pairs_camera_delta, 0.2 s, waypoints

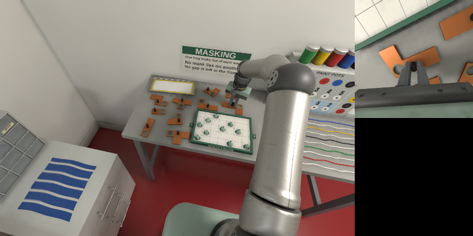R 302 -78 925, 0 62 79, -85 -42 33, 12. Camera 703, 0 -61 -79

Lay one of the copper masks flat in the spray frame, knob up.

position x=+0 y=-12 z=-15 grip=-12
